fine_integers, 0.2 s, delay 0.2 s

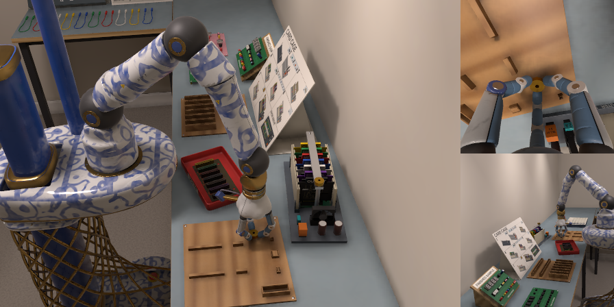R 430 -188 18, 0 0 -100, 77 63 0, 22, tips 0 -18 146, 16 10 146, -16 10 146. Base. Camera 321 -1063 1003, 5 78 -63, 100 -9 -3
43037,-18818,1785,-13424,-28373,7,2152,0,-1840,14650,1641,987,14626,-1613,953,14604,0,0,0

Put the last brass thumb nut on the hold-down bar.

43098,-18819,3544,-13364,-28400,7,505,0,-1064,14275,705,369,14096,-752,480,14129,1,-5,-3
